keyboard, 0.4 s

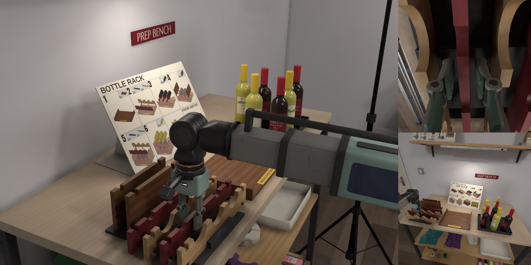R -20 587 882, 0 100 -1, -87 1 49, 25. Camera 642, 0 38 93, 100 0 0

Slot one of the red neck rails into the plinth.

> x23
